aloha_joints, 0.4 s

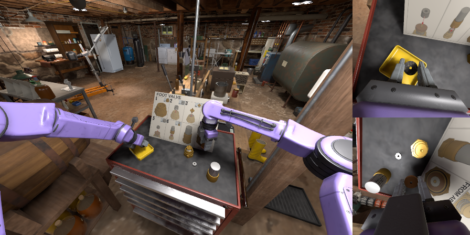R joints 109 30 75 83 -40 -105 -22, 557 -123 106, 0 -1 -100, 96 27 0, 35. L joints 148 18 10 109 138 13 8, 588 215 68, 51 -17 -84, -31 -95 0, 36. Torso joints 793. Base. Camera 138 5 566, 82 4 -57, 5 -100 0
[2.577, 0.306, 0.176, 1.904, 2.409, 0.235, 0.144, 0.38, 1.897, 0.516, 1.306, 1.453, -0.705, -1.830, -0.377, 0.38, 0.793, 0.000, 0.000, 0.000]

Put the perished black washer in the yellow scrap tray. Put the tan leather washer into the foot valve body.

[2.567, 0.277, 0.135, 1.910, 2.430, 0.182, 0.191, 0.00, 1.898, 0.516, 1.306, 1.453, -0.704, -1.830, -0.376, 0.27, 0.792, 0.000, 0.000, 0.000]
